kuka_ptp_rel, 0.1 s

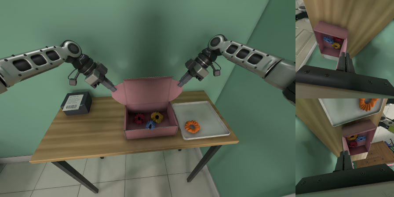R joints 78 43 -75 61 111 -80 -71, 566 -232 190, 4 56 -83, -100 8 0, 2. L joints 86 27 -90 61 117 -68 -61, 575 79 189, 1 -56 -83, 100 2 -1, 2. Torso joints 449. Base. Camera 122 -12 528, 73 -11 -68, -14 -99 0

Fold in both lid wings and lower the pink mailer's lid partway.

R: PTP_REL {A1 0.53, A2 2.36, A3 -1.92, A4 4.34, A5 -0.16, A6 3.80, A7 5.17}
R: GRIP(0.0)
L: PTP_REL {A1 0.86, A2 1.48, A3 -1.63, A4 3.57, A5 -1.14, A6 3.09, A7 5.41}
L: GRIP(0.2)
